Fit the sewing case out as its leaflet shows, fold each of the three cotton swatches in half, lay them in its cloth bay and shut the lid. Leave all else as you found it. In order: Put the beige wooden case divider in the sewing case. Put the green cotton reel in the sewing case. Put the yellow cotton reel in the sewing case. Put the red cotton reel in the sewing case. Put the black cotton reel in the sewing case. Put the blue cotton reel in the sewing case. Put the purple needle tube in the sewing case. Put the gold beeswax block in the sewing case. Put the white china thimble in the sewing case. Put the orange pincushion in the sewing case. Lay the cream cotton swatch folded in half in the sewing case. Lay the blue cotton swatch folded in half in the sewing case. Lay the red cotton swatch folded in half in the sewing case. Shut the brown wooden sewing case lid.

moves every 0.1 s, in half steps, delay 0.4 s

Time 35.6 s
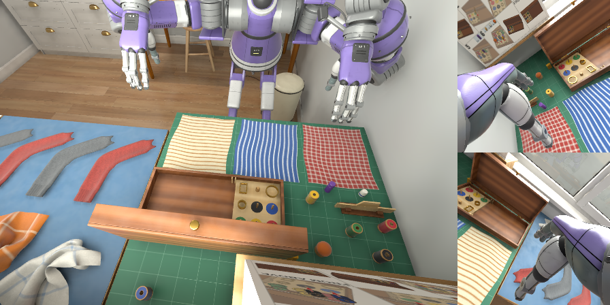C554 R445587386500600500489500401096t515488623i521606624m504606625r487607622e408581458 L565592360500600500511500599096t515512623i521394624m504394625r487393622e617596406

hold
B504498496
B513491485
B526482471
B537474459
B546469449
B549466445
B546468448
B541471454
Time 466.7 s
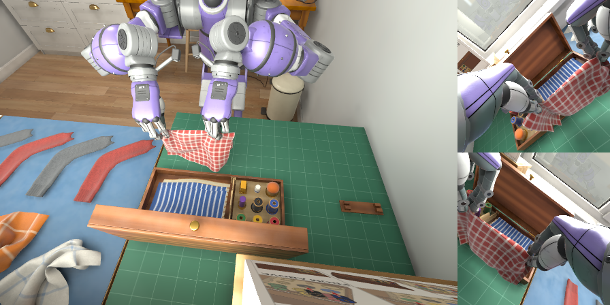C554 R454611349509599495502495400000t513540625i524550625m505551626r490543556e397596421 L491606346508600495526503597000t515460626i524446626m509449627r490457556e558588398

R490508478501500494500 L494502476503498493500
R493506478501500494500 L495502477501498494500
R494506480502500496500 L496504479500498496500
R496504483 L498504482
R498504489 L500502488501500497500
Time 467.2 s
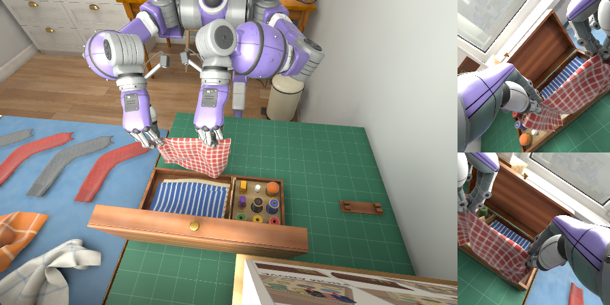C554 R451612343515599496502496400000t513540625i524550625m505551626r490543556e398597420 L488606339515599497524499597000t515460626i524446626m509449627r490457556e550585397

R498502494499500498500
L499500498
hold
hold
hold
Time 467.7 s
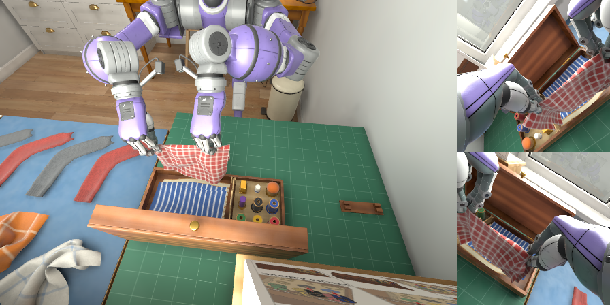C554 R450613339517599497502497400000t513540625i524550625m505551626r490543556e399598419 L488606336518598498524498597000t516460626i524446626m509449627r490457556e546584396

hold
hold
hold
hold
R501502497 L501502497
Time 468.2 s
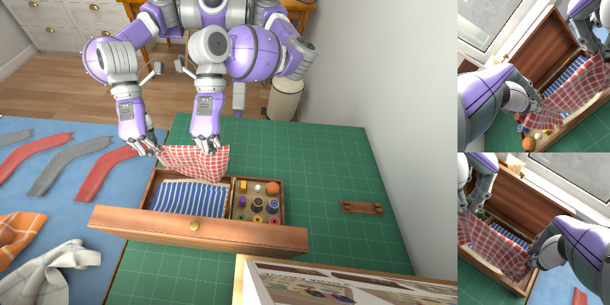C554 R450613339517598497502497400000t513540625i524550625m505551626r490543556e399598419 L488606335518598498524498597000t516460626i524446626m509449627r490457556e546584396

R498504494 L500506493
R498510489 L500510488
R498514489 L500514488e500498500
R498516494 L500516493
R499518498 L501516497
R500518500 L500518500
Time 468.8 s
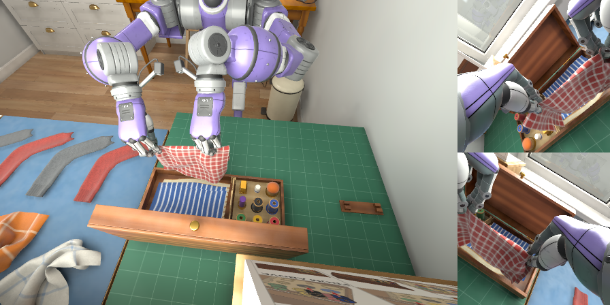C554 R450613338517598497502497400000t513540625i524550625m505551626r490543556e400598419 L488607335518598498524498597000t516460626i524446626m509449627r490457556e546585396

R500520500 L500520500
R499520498 L502520499
R499520498 L502518499
R500518496 L501518497
R498518494 L498518494
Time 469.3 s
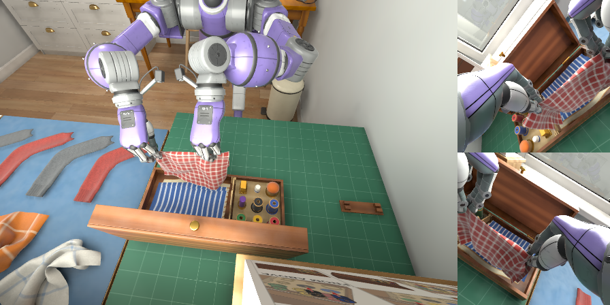C554 R450618337517598497502497400000t513540625i524550625m505551626r490543556e400600419 L488611333518598498524498597000t516460626i524446626m509449627r490457556e546586396

R500516493 L499518491
R499516491 L499516491
R499514491 L499514491
R499512491 L499510491
R499508491 L499508491
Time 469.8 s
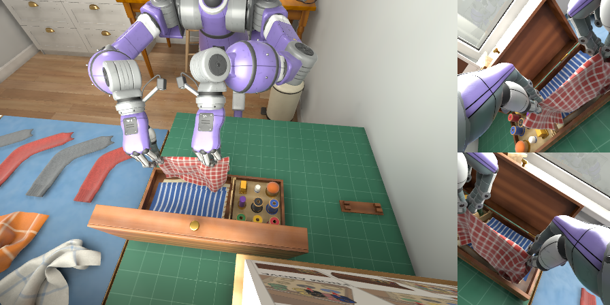C554 R450623336517598497502497400000t513540625i524550625m505551626r490543556e400603420 L487616332518598498524498597000t516460626i524446626m509449627r490457556e546589396

R498506494 L500506493
hold
hold
hold
R499500498
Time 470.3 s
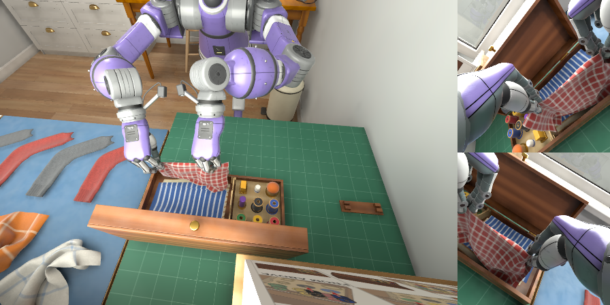C554 R450626334517598497502497400000t513540625i524550625m505551626r490543556e401604419 L487619330518598498524498597000t516460626i524446626m509449627r490457556e545590396

hold
R499502498e497494499 L501504497
R499506498 L501508497
R500512496 L500514496
R498518494 L500518496
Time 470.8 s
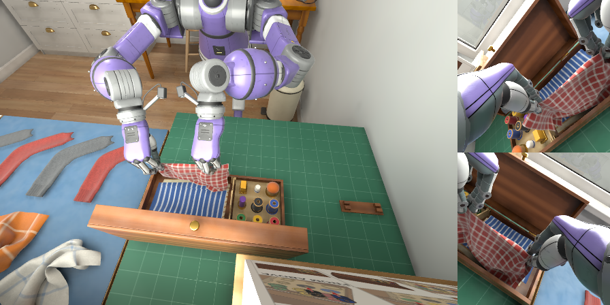C554 R450626334517598497502497400000t513540625i524550625m505551626r490543556e402604419 L487620330518598498524498597000t516460626i524446626m509449627r490457556e545590396

R498520494501500502500 L501520497501500502500
R500518496 L501520497
R501514497501500502500 L501516497499500503500
R500510500499500503500 L499512498499500503500
R500508500 L500506500
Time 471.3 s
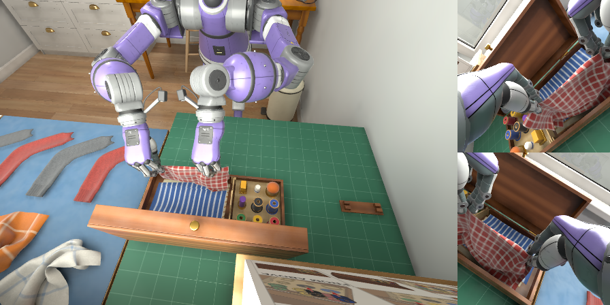C554 R449629333517598497502497400000t513540625i524550625m505551626r490543556e402604419 L487623329518598498524498597000t516460626i524446626m509449627r490457556e545592396

hold
R500500500
hold
hold
R499504498 L501506497
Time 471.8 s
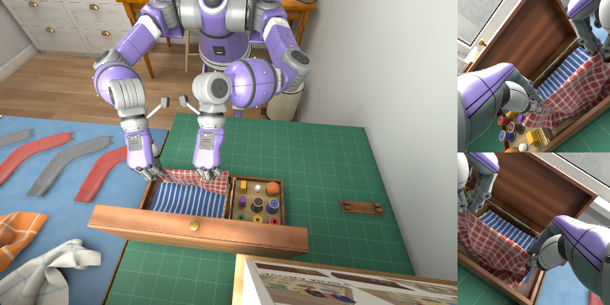C554 R449632332515599498502497400000t513540625i524550625m505551626r490543556e402605419 L487626328516599498524498597000t516460626i524446626m509449627r490457556e546594396

R498510497 L500512496498500501500
R500516496498500501500 L497520492497500502500
R498520494 L498524489
R499520491497500502500 L499526487498500504500
R498518489497500502500 L497524485496502505500
R499518487495500503500 L498522482
